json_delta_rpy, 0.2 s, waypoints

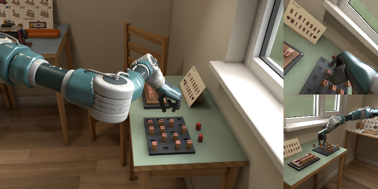R 574 -373 81, 0 1 -100, 76 -65 -1, 10, tips 15 29 124, 15 65 125, 7 43 74, -10 40 66, -22 39 60. Base. Camera -125 -894 687, 61 59 -53, 71 -71 3

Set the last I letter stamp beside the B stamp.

{"arm": {"position": {"x": -33.1, "y": -44.7, "z": -0.9}, "rotation": {"roll": -0.2, "pitch": 0.4, "yaw": 0.0}, "thumb": {"thumb_x": -0.3, "thumb_y": -0.4, "thumb_z": 0.0}, "index": {"index_x": 0.3, "index_y": -0.8, "index_z": 0.0}, "middle": {"middle_x": -0.1, "middle_y": 0.3, "middle_z": -0.5}, "ring": {"ring_x": 0.0, "ring_y": 0.0, "ring_z": 0.1}, "little": {"little_x": 0.1, "little_y": 0.0, "little_z": 0.1}}, "base": {"forward": 0.1, "left": 0.1, "turn_left": 0.0}}
